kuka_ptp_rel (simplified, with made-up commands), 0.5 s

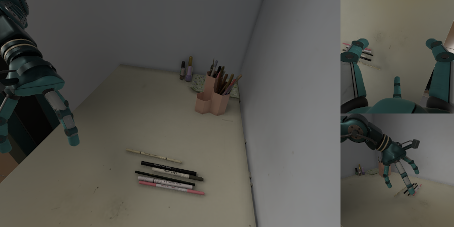R joints 47 -11 108 25 -40 132, 356 -270 181, 22 -36 -91, -92 22 -32, 140, tips 0 -78 153, 68 39 153, -68 39 153. Torso joints 830. Camera 653 -484 479, -13 76 -64, 98 21 5

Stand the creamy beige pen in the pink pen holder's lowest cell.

PTP_REL {A1 -3.04, A2 -1.34, A3 -2.85, A4 19.86, A5 -1.62, A6 -12.73}
GRIP(106.8)
SET_thumb({thumb_x 0.0, thumb_y 7.4, thumb_z 0.3})
SET_index({index_x -12.2, index_y -6.6, index_z 0.3})
SET_middle({middle_x 12.2, middle_y -6.6, middle_z 0.3})
